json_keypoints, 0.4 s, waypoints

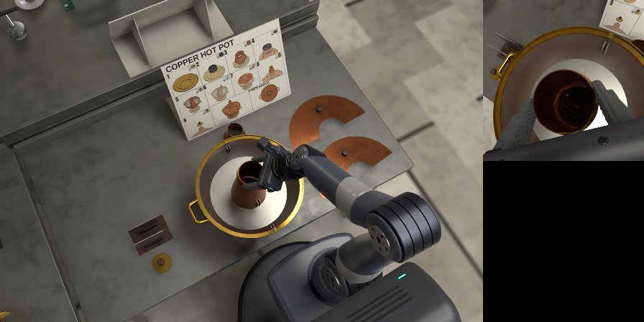R 404 95 1037, 40 42 -82, 72 -69 0, 71. Base. Camera 56 339 2195, 32 -19 -93, -45 -89 3
{"arm": {"points": [356.4, 45.1, 1135.4, 371.7, 126.7, 1037.6, 437.1, 63.5, 1037.4]}, "base": [0.0, 0.0, 0.000]}

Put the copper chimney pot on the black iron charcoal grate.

{"arm": {"points": [354.5, 43.1, 1134.3, 374.8, 122.3, 1037.6, 432.6, 65.4, 1037.1]}, "base": [0.0, 0.2, 0.000]}
